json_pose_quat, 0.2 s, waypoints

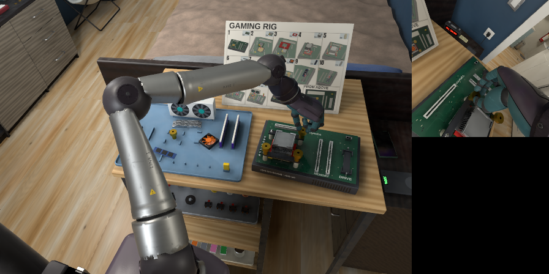R 555 -206 121, 0 1 -100, 18 -98 -1, 9, tips 15 35 124, 24 60 125, 6 59 124, -10 40 66, -21 39 60. Base. Camera -108 -193 774, 62 28 -73, 33 -94 -8
{"arm": {"position": [0.555, -0.206, 0.121], "rotation": [0.004, -0.996, -0.092, -0.002], "gripper": 0.009, "thumb": [0.015, 0.035, 0.124], "index": [0.024, 0.060, 0.125], "middle": [0.006, 0.059, 0.124], "ring": [-0.010, 0.040, 0.066], "little": [-0.021, 0.039, 0.060]}, "base": [0.000, 0.000, 0.000]}

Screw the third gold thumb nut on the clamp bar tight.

{"arm": {"position": [0.556, -0.204, 0.115], "rotation": [0.001, -0.893, 0.449, 0.000], "gripper": 0.013, "thumb": [0.014, 0.032, 0.125], "middle": [0.006, 0.061, 0.127]}}
